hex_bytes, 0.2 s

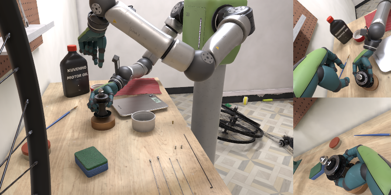R -166 389 856, 19 28 -94, -97 18 -14, 33, tips 15 22 124, 24 70 126, 6 71 125, -10 40 66, -21 39 60. L -168 222 854, -1 100 0, 54 0 -84, 14, tips 15 -26 124, 16 -67 125, 6 -44 74, -10 -40 66, -21 -39 60. Camera 469, 0 38 92, 100 0 0

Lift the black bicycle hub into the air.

80B804827800800800BD280181B8008007CE8008007D7800800800800800800800800800800800800800DBE800800800800800800800800800800800800800800800
